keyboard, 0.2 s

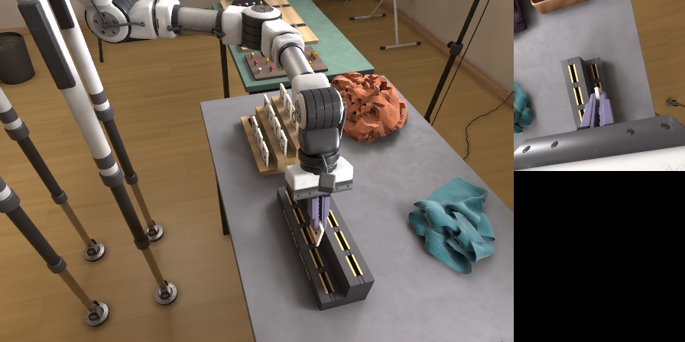R 115 552 395, 7 94 -33, -97 0 -24, 5. Base. Camera 710, 0 72 69, 100 0 0

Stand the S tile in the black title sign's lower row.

> d11 f13 s37 x5
